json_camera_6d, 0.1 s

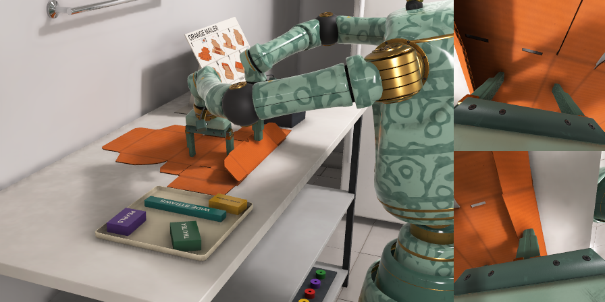R 87 -42 1815, 4 95 31, 92 8 -39, 0. L -43 10 1775, 6 86 50, -92 -14 35, 100. Base. Camera 632, 1 -94 -34
{"right": {"position": [0.087, -0.042, 1.815], "rotation": [0.396, -0.297, 0.869, 0.917, 0.083, -0.389], "gripper": 0.000}, "left": {"position": [-0.043, 0.010, 1.775], "rotation": [-0.377, 0.482, -0.791, -0.924, -0.141, 0.354], "gripper": 0.100}, "base": [0.000, 0.000, 0.000]}

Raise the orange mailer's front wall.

{"right": {"position": [0.112, -0.057, 1.797], "rotation": [0.399, -0.300, 0.866, 0.916, 0.084, -0.393], "gripper": 0.000}, "left": {"position": [-0.043, 0.026, 1.781], "rotation": [-0.383, 0.479, -0.790, -0.922, -0.149, 0.356], "gripper": 0.100}, "base": [0.000, 0.000, 0.000]}
